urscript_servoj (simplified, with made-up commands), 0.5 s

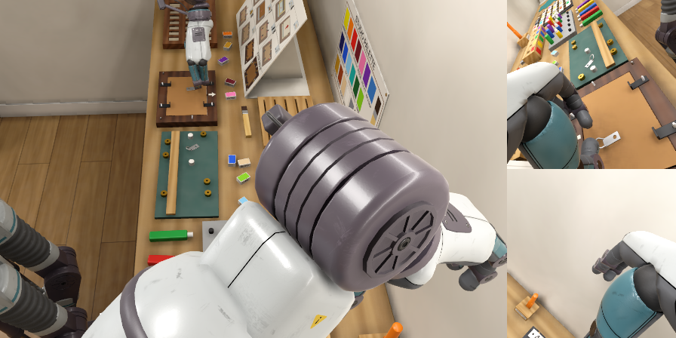R joints 26 75 20 111 77 -95 16, 518 -570 541, 0 0 -100, 100 0 0, 119, tips 21 -14 152, 30 130 154, 6 130 155. L joints 72 64 -94 88 -56 58 84, 546 354 46, 0 -5 -100, 17 98 -5, 6, tips 24 -39 134, 26 -77 136, 9 -54 93. Torso joints 563. Base. Camera 285 -734 988, 25 60 -76, 94 -34 4
right: servoj([0.4477, 1.3037, 0.3492, 1.9440, 1.3358, -1.6627, 0.2710])
right: rq_move(0)
right: set_thumb([0.021, -0.014, 0.152])
right: set_index([0.030, 0.130, 0.154])
right: set_middle([0.006, 0.130, 0.155])
left: servoj([1.2631, 1.1166, -1.6370, 1.5440, -0.9688, 1.0168, 1.4711])
left: rq_move(242)
left: set_thumb([0.024, -0.039, 0.134])
left: set_index([0.026, -0.077, 0.136])
left: set_middle([0.009, -0.054, 0.093])
set_torso([0.563])
set_base([0.000, 0.000, 0.0000])

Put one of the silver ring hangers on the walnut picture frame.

left: servoj([1.2347, 1.1188, -1.6406, 1.5426, -0.9696, 0.9997, 1.4422])
left: rq_move(233)
left: set_thumb([0.024, -0.036, 0.134])
left: set_index([0.025, -0.080, 0.136])
set_base([0.000, 0.000, 0.0001])
